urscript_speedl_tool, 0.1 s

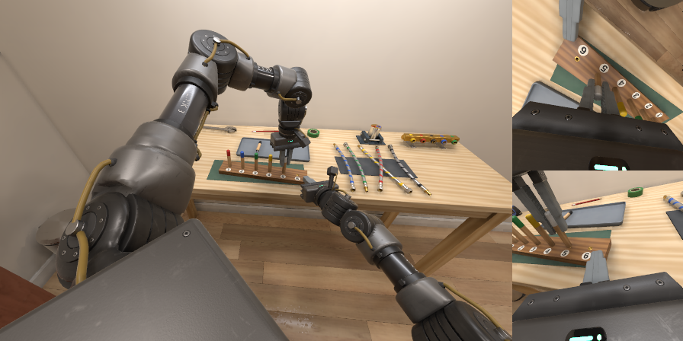R 187 501 537, -20 33 92, 98 0 21, 0. L 108 458 588, 0 100 0, -96 0 -28, 13. Camera 534, 0 65 76, 100 0 0

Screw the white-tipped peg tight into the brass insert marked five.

speedl(in_tool([0.000, -0.001, 0.000, 0.00, 0.00, 0.00]), a=5) # right
rq_move(255) # right
speedl(in_tool([0.001, -0.004, 0.000, 0.01, 0.00, -0.21]), a=5) # left
rq_move(192) # left
